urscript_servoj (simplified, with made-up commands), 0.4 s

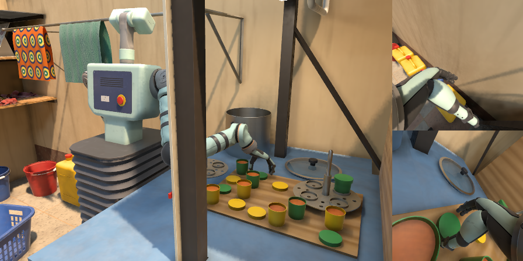R joints -33 22 39 123 44 -82 60, 177 -576 794, 0 0 -100, 51 -86 0, 67, tips 13 2 104, 18 81 105, 4 83 105. L joints 25 11 -30 132 49 -143 172, 435 80 929, 44 -57 -70, -47 -81 36, 81, tips 13 10 103, 18 -89 104, 3 -90 105. Torso joints 246. Base. Camera -869 -902 1298, 82 50 -29, 52 -86 -2
right: servoj([-0.5679, 0.3822, 0.6802, 2.1400, 0.7715, -1.4240, 1.0387])
right: rq_move(42)
right: set_thumb([0.013, 0.002, 0.104])
right: set_index([0.018, 0.081, 0.105])
right: set_middle([0.004, 0.083, 0.105])
left: servoj([0.4383, 0.1852, -0.5211, 2.3017, 0.8503, -2.5037, 3.0025])
left: rq_move(0)
left: set_thumb([0.013, 0.010, 0.103])
left: set_index([0.018, -0.089, 0.104])
left: set_middle([0.003, -0.090, 0.105])
set_torso([0.246])
set_base([0.000, 0.000, 0.0000])

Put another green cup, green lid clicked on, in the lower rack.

right: servoj([-0.5610, 0.3668, 0.6612, 2.1097, 0.7327, -1.3788, 1.0163])
right: rq_move(89)
right: set_thumb([0.013, 0.009, 0.104])
right: set_index([0.018, 0.074, 0.105])
right: set_middle([0.004, 0.075, 0.105])
